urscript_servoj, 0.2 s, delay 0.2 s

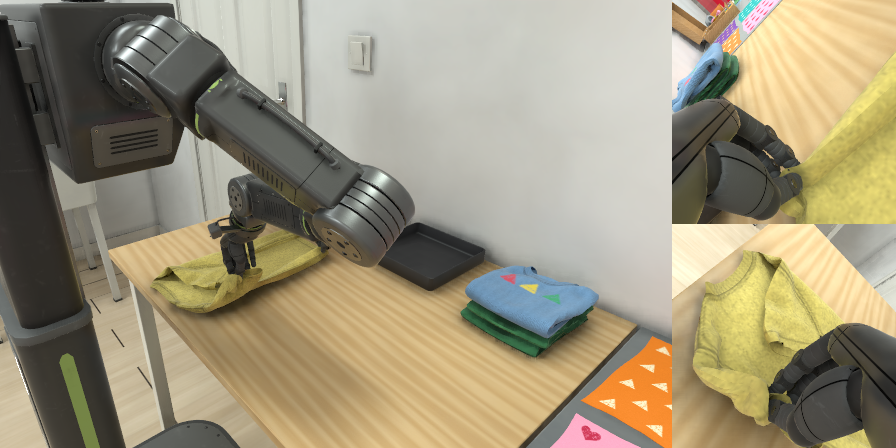R joints 36 57 -93 140 32 -55 2, 203 -97 837, 0 -14 -99, 7 99 -14, 0, tips 14 38 102, 18 50 105, 4 47 104, -11 44 102, -24 46 92. L joints 60 21 -99 76 105 -31 -57, 454 -46 793, 1 -13 -99, 3 99 -13, 0, tips 15 -40 102, 19 -50 105, 3 -46 104, -11 -43 102, -23 -45 92. Torso joints 780. Base. Camera -183 -818 1311, 60 68 -42, 75 -66 -1
servoj([0.6244, 1.0021, -1.6291, 2.4522, 0.5498, -0.9520, 0.0395]) # right
rq_move(255) # right
set_thumb([0.014, 0.038, 0.102]) # right
set_index([0.018, 0.050, 0.105]) # right
set_middle([0.004, 0.047, 0.104]) # right
set_ring([-0.011, 0.044, 0.102]) # right
set_little([-0.024, 0.046, 0.092]) # right
servoj([1.0483, 0.3650, -1.7274, 1.3326, 1.8309, -0.5385, -0.9949]) # left
rq_move(255) # left
set_thumb([0.015, -0.040, 0.102]) # left
set_index([0.019, -0.050, 0.105]) # left
set_middle([0.003, -0.046, 0.104]) # left
set_ring([-0.011, -0.043, 0.102]) # left
set_little([-0.023, -0.045, 0.092]) # left
set_torso([0.780])
set_base([0.000, 0.000, 0.0000])

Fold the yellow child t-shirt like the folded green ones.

servoj([0.7235, 0.6390, -1.6522, 2.4485, 0.5622, -1.3938, 0.2675]) # right
set_thumb([0.015, 0.052, 0.096]) # right
set_index([0.017, 0.038, 0.101]) # right
set_middle([0.004, 0.043, 0.103]) # right
set_ring([-0.011, 0.045, 0.102]) # right
set_little([-0.023, 0.045, 0.092]) # right
servoj([0.8755, 0.4574, -1.5082, 1.3327, 2.0280, -0.5740, -1.3323]) # left
set_thumb([0.015, -0.052, 0.095]) # left
set_index([0.017, -0.038, 0.101]) # left
set_middle([0.004, -0.044, 0.103]) # left
set_ring([-0.011, -0.044, 0.102]) # left
set_torso([0.781])
set_base([0.000, 0.000, 0.0001])
